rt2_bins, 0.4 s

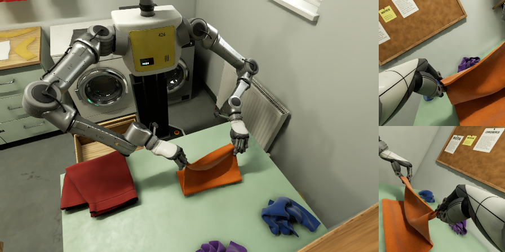R 642 -45 978, 33 39 -86, 68 53 50, 0, tips 19 50 133, 27 58 137, 6 47 131, -11 51 131. L 655 222 942, 51 -19 -84, -84 12 -53, 0, tips 19 -51 133, 27 -60 137, 5 -41 130, -11 -51 132. Base. Camera 1065 -230 1748, -59 29 -75, 39 92 5

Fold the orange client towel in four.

0 128 126 169 129 138 90 255 128 128 128 128 128 128 128 128 128 128 128 128 124 128 173 125 140 122 255 128 128 128 128 128 128 128 128 128 128 128 128 128 128 128
